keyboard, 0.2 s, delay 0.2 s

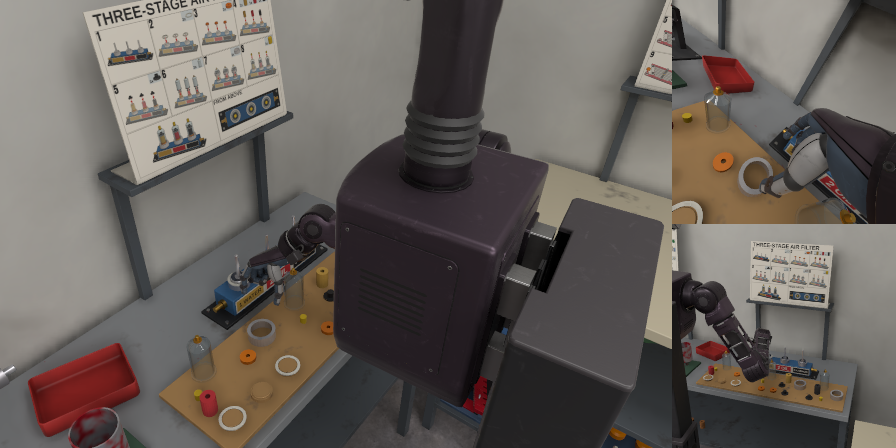R -140 734 785, -13 95 -28, -92 -1 38, 41, tips 12 3 105, 13 76 105, 5 36 62, -8 34 55, -18 33 50. Base. Camera 852, 1 58 82, 100 -2 0

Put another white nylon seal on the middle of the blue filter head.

> d20 f22 s32
